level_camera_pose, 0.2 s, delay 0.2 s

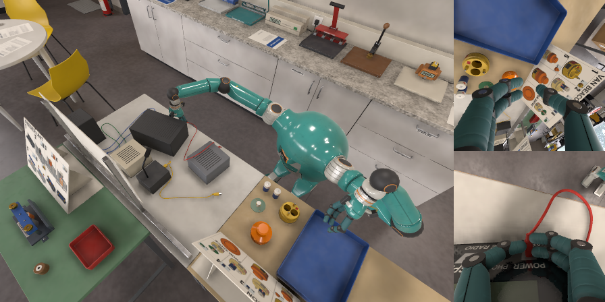R -272 1037 953, -3 100 -5, 91 0 -41, 5, tips 0 -13 129, 12 8 130, -12 10 130. L 384 773 256, -39 88 -27, -23 -37 -90, 20, tips 0 19 146, 12 -18 146, -12 -18 146. Base. Camera 1931, 2 81 59, 100 -3 0
R432759488497600495591500459005t500500500i500500500m500500500 L596693314461588473477463410020t500500500i500500500m500500500 B500500500

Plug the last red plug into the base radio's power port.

R432759489497600495591500459056t500474508i500529508m500528508 L596693314461588473477463410021t500500499
